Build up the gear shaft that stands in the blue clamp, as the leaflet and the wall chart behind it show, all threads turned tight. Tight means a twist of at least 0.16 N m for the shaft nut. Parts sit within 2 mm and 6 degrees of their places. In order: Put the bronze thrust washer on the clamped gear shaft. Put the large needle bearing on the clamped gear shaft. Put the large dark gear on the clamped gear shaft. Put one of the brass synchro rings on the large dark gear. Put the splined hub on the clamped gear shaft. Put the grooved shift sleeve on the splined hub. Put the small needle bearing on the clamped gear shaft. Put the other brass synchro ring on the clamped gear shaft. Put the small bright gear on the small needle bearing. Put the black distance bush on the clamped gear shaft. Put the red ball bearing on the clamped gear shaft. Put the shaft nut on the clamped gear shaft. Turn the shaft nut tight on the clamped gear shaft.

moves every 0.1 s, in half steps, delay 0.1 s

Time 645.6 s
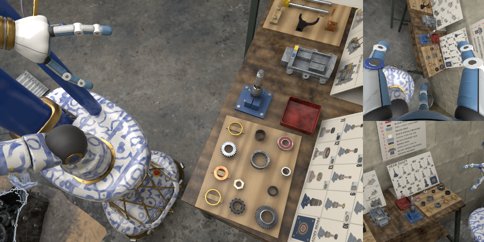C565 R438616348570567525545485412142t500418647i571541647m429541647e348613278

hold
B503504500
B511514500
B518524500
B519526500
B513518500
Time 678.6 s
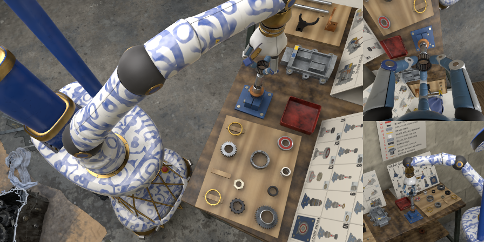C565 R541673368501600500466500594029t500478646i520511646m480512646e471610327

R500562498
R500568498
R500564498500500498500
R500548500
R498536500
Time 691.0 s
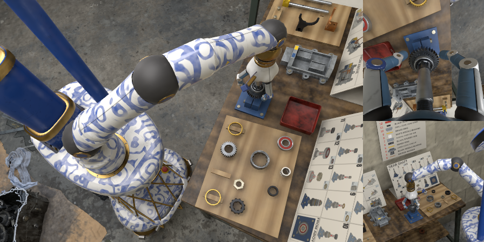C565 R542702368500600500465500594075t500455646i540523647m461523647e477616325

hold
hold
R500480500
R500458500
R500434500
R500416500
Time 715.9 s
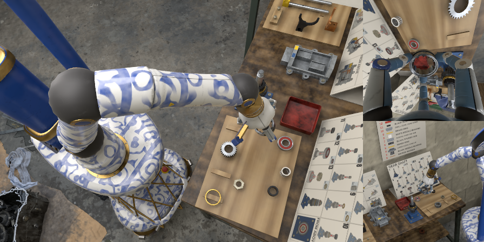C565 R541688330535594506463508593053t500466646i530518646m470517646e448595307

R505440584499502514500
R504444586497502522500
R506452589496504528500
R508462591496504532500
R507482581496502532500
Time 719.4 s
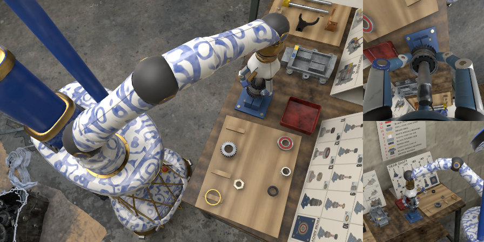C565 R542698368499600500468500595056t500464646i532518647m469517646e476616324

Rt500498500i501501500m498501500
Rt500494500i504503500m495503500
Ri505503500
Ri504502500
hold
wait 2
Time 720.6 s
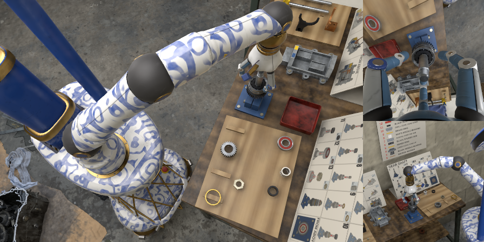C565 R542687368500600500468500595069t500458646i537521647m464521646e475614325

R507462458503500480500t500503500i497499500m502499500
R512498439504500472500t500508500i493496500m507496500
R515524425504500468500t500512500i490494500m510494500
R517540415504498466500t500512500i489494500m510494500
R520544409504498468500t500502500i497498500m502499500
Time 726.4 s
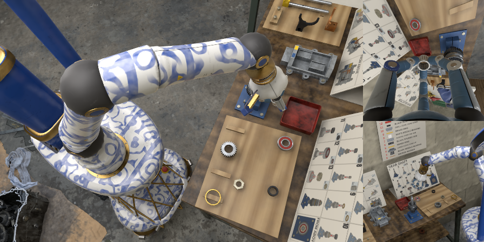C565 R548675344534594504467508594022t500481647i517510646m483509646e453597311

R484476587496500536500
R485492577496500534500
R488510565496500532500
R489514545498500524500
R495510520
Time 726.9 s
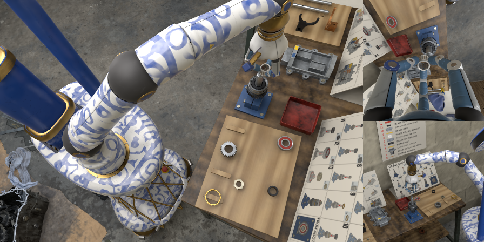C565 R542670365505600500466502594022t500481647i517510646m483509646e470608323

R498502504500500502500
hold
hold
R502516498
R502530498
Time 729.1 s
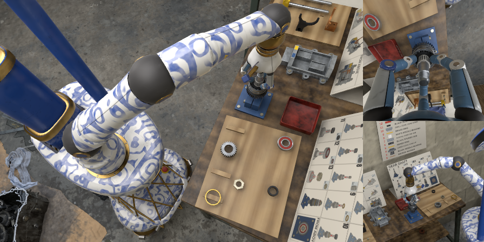C565 R542691368500600499466501594035t500474647i522513647m478512646e475614324

hold
hold
R500480500t500495500i505502500m495503500
R500456500t500489500i509505500m490505500
R498430500500500496500t500489500i510506500m490506500
R494416494501500492500
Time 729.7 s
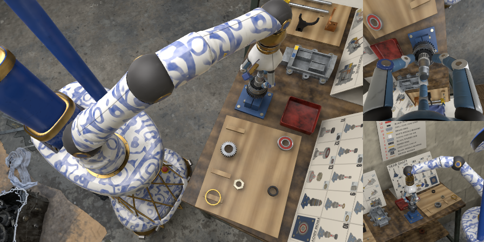C565 R542687368501600499466501594046t500469647i527515647m473515646e474613324

R482422469501498484500t500497500
R470446440502494474500
R459482419502492470500
R454512411502492472500
R454532409499492478500
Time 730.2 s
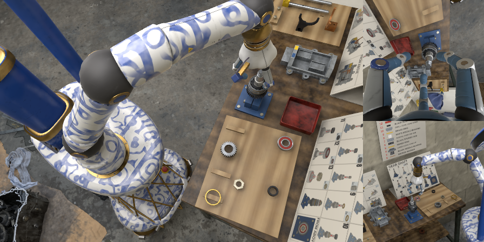C565 R537672357519598501463507593062t500461647i534520647m466520647e455598316

R454542411499490480500
R455548413499490484500
R457550413497490488500
R459550415497490492500
R459552417496490498500
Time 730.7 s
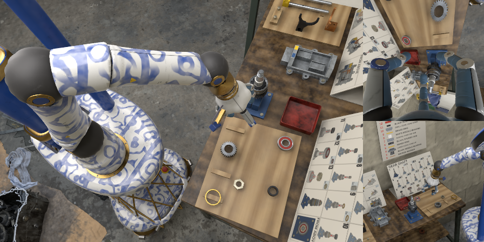C565 R525683333536593503456514589062t500461647i534520647m466520647e432588313

R459554417496490504500
R461554419494490508500
R463554419495490512500
R463556419495490518500
R463556419495490522500
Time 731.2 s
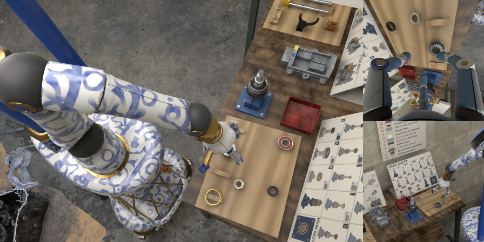C565 R515697311533594503448516584062t500461647i534520647m466520647e430588309

R463556419494490526500
R465552420496492528500
R465552420496494530500
R470542430496496526500
R477530448497496522500
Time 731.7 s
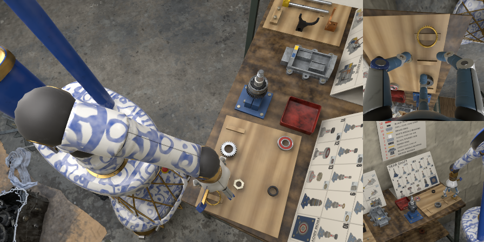C565 R505713289510599502438505578062t500461647i534520647m466520647e440594295

R486516471e521510491
R495504490e510502505
Re502498506
hold
R500504500
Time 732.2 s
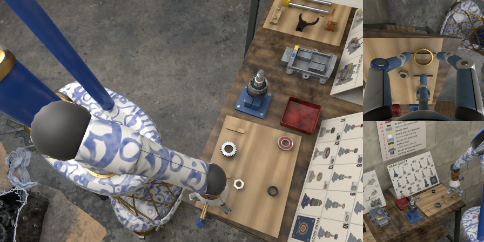C565 R501717282501600500437500577062t500461647i534520647m466520647e444596291

R500518498
R500532498
R500532498
R498524500
R498512500
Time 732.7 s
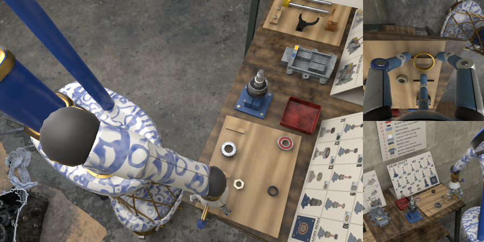C565 R501722281501600500437500577062t500461647i534520647m466520647e448598289

R500504500
hold
hold
Rt500503500i497498500m502499500
Rt500505500i495497500m504497500
Rt500506500
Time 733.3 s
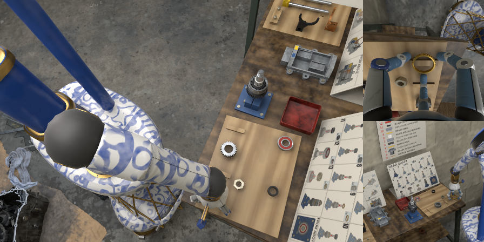C565 R501724281501600500437500577060t500463647i533519647m467519647e449599289

Rt500506500i495497500m504497500
Rt500506500i495497500m504498500
Rt500501500i498499500m504498500
Rt500503499i496497499m504498499
Rt500507497i491494496m509495497
Rt500512496i485491494m513492495
Rt500512496m514492495
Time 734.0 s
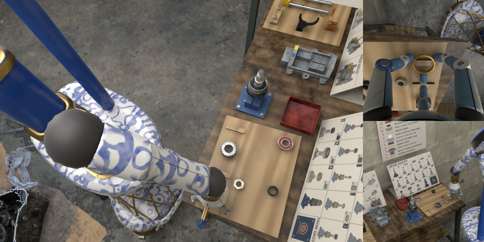C565 R501724281501600500437500577049t500468647i528516647m471516647e449599289

R500496500
R500478500
R502458504
R509440523501502490500
R519430545501504478500
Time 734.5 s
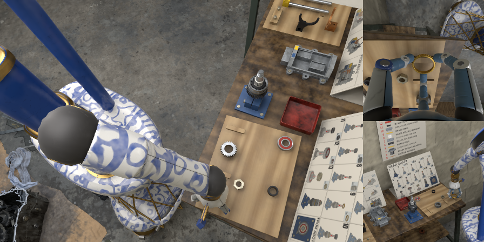C565 R501719282501600500437501577047t500469646i527516646m472516646e446597290

R524426562502506472500
R530428570504508470500
R533432574506508472500
R535432576506508476500
R535436578505510480500
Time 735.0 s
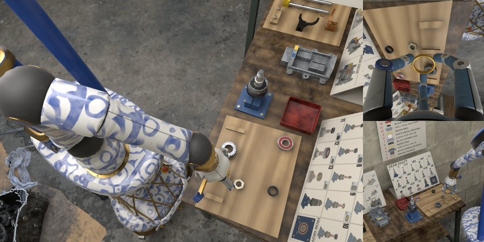C565 R509700298525597501443514581047t500469646i527516646m472516646e430588305

R539436581507510482500
R539440583507510488500
R539444583506512494500
R541446585506512500500
R545448587504510504500
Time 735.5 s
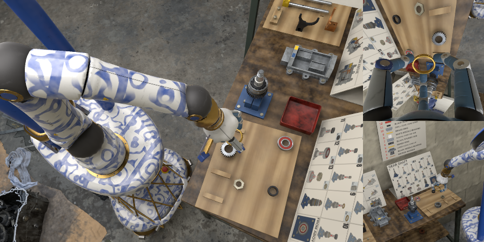C565 R519683320537593502454517587047t500469646i527516646m472516646e424587315

R545456587503510510500
R546462591503510516500
R548468595503510520500
R550478597502508524500
R550494597500508528500
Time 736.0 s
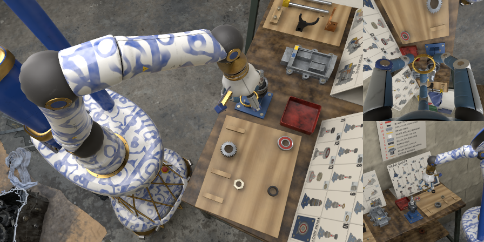C565 R530671344526597501461509592047t500469646i527516646m472516646e442591311

R550508595500508530500
R541522581498506526500
R530528558499504520500
R516520531
R505510510502500504500
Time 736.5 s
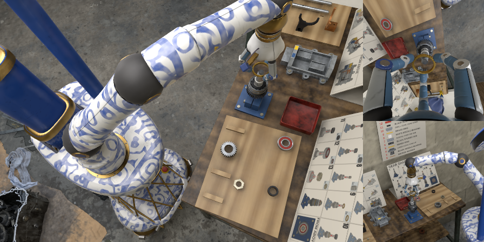C565 R541674366502600499466501594047t500469646i527516646m472516646e472610322

hold
hold
R500514498500500498500
R498530496502500496500
R500548498
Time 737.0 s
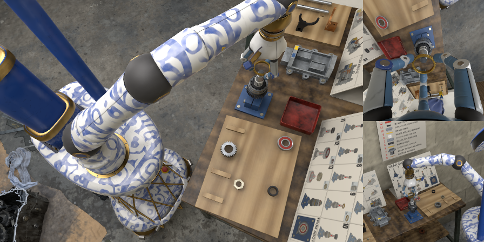C565 R542676368500600500466500594047t500469646i527516646m472516646e474612323

R500560500
R500560500
R498548498
R498534498
R500522500t500508497i489494496m510493496
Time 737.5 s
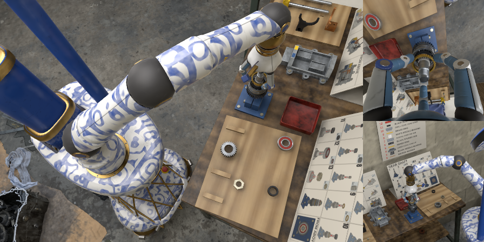C565 R542690367501600501466500594047t500469646i527516646m472516646e475614321

R500510500t500503499i496498499m504498499
Rt500499500i501500500m500501500
Rt500499500i501501500m499501500
R500500500t500498500i502501500m498501500
Rt500498500i502501500m498501500
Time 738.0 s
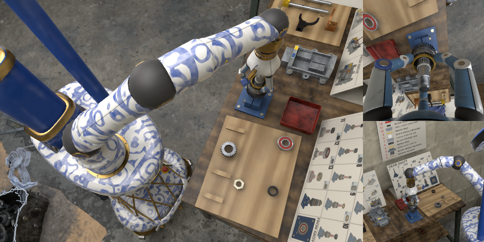C565 R542693367501600501466500594051t500468647i529517647m470517647e476614321

Rt500494500i504502500m496503500
Ri504502500m497502500
hold
hold
hold
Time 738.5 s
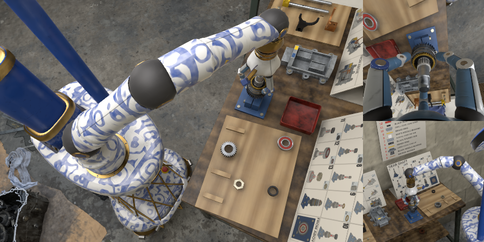C565 R542694367501600501466500594061t500461647i533519647m467519647e476614321

hold
R500478500t500499500m499500500
R500454500
R498428500
R496412498500500496500
R487412481503500484500
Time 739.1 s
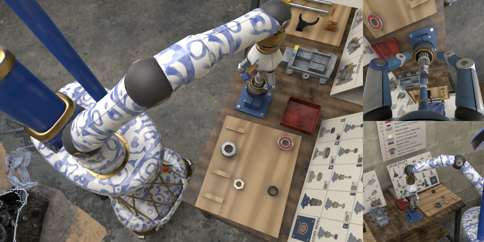C565 R542685367502600501466500594063t500460647i534520647m466519647e474612322

R474432460506500470500
R462478437508500466500
R453526423508500470500
R453556419506500476500
R453568423503500484500
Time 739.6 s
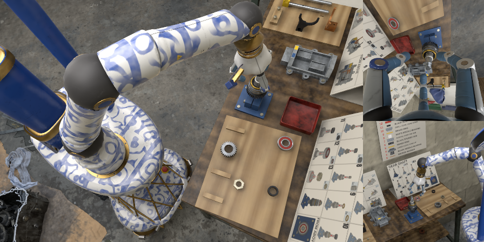C565 R535674356525597506466503594063t500460647i534520647m466519647e451595313

R458574429
R462576431500500502500
R464578432497500512500
R466578436495498522500
R468580438492498530500
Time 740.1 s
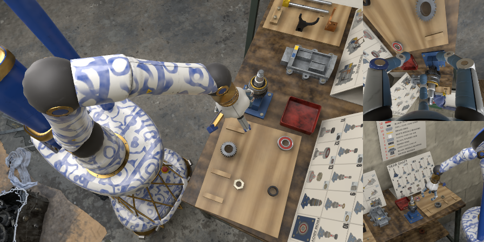C565 R524694336529595507466503594063t500460647i534520647m466519647e441591308

R470578442490500533500
R473566450490500531500
R480550463492500526500
R489528477495500516500
R495510492498500506500
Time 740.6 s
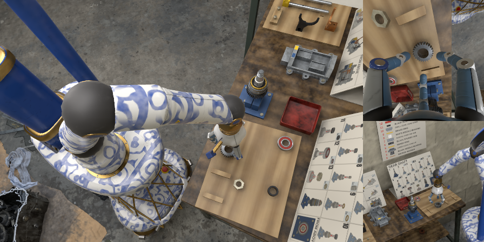C565 R516713322503600501465500594063t500460647i534520647m466519647e455599300

hold
hold
R502518500
R502536500
R502536500
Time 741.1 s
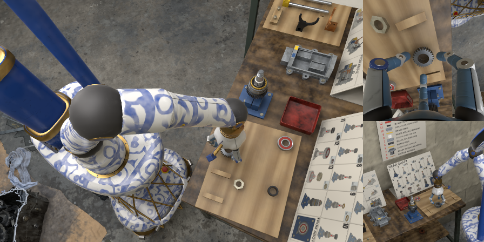C565 R516716321500600500465500594063t500460647i534520647m466519647e457600300

R500524500
hold
R498504500
R498500500
hold
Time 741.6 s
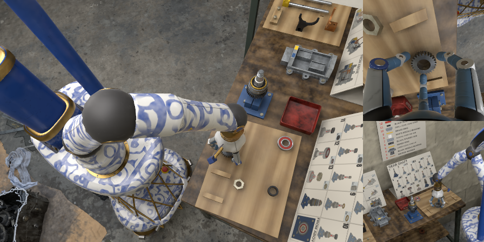C565 R516722320500600500465500594063t500460647i534520647m466519647e461603299

Rt500503500i497498500m503499500
Rt500505500i495497500m504498500
Rt500505500m504498500
Rt500505500i495497500m504498500
Rt500505500i495497500m504498500
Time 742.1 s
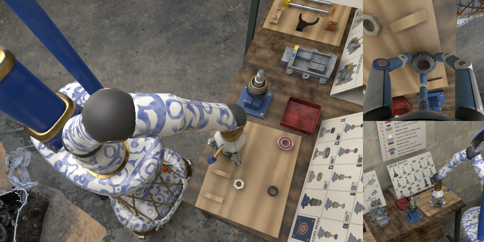C565 R516722321500600500465500594054t500465647i530517647m469518647e461603300

Rt500502500i499500500m504498500
Ri498499500m501499500
Rt500507497i490494496m508495497
Rt500514496i482489493m516491494
Rt500518494i478487490m521488491
R500496500
R500482500
R502462500500500498500
R504442506503500490500
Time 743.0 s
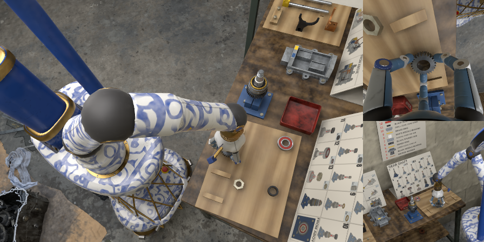C565 R516720321500600500465500594048t500468646i527516647m472516646e460602300

R507426516505500480500
R510418527508500472500
R516414535508500470500
R521414541508500472500
R525416548506500476500
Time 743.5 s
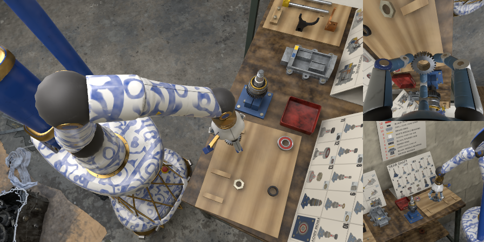C565 R519701326519598504465503594048t500468646i527516647m472516646e443592304

R527420550505502484500
R529424554503500492500
R534428558500500500500
R538432567500500506500
R542440571497500514500
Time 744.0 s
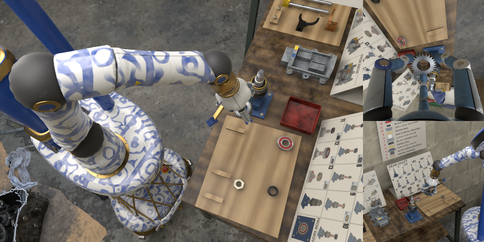C565 R526680340531595507466504594048t500468646i527516647m472516646e437589310

R545450577497500520500
R547470579494500526500
R547486579492500530500
R544502569494500528500
R533512554495500522500
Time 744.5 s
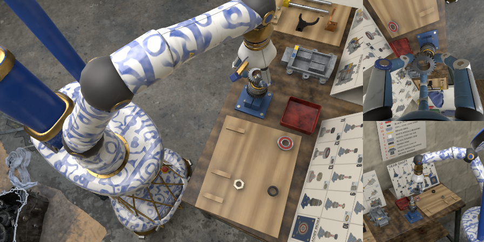C565 R538669360510599502466502594048t500468646i527516647m472516646e462602316

R516508529497500512500
hold
hold
R500498498
R500502500
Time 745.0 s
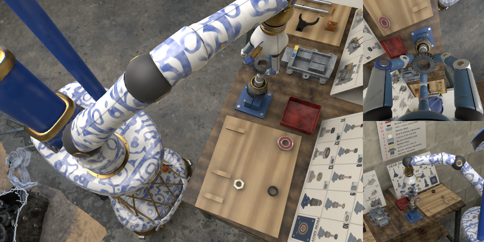C565 R542671368500600500466500594048t500468646i527516647m472516646e474612324

R500512498
R500526498498500498500
R500544500
R498556500
R500550500
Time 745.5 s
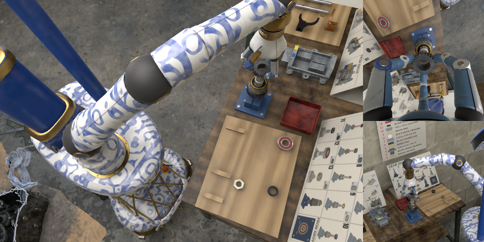C565 R542677368501600499466501594048t500468646i527516647m472516646e474613323

R500538500
R498530500
R498530500
R500526500
R500520500t500512496i484490494m515491494
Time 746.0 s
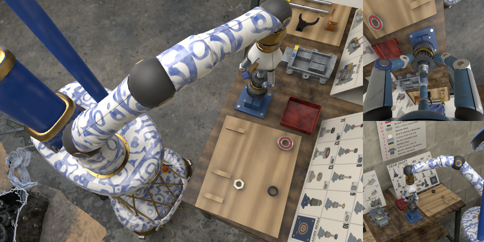C565 R542688368501600499466501594048t500468646i527516646m472516646e475614322

R500510498t500504499i494496499m505497499
Rt500499500i500501500m499500500
Rt500499500i501501500m499501500
Rt500498500i501501500m499501500
Rt500498500i502501500m498501500
Rt500495500i505503500m495502500
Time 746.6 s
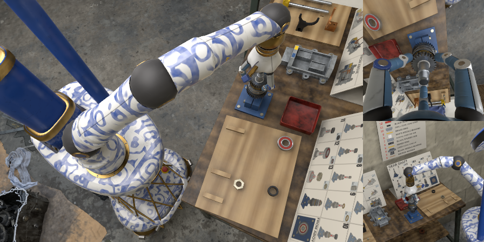C565 R542691368501600499466501594053t500466647i529518647m470518647e476615322

hold
Ri504502500
Rm499501500
Rt500499500
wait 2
R500480500i500499500
